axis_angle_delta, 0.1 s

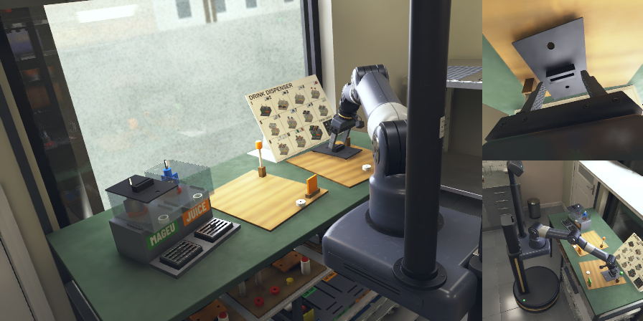R 620 -478 52, 34 1 -94, -3 100 0, 72. Base. Camera -348 718 620, 75 -55 -37, -62 -77 -13

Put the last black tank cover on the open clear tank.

position: 0.0 0.0 -1.4
base: 0.0 0.0 0.0
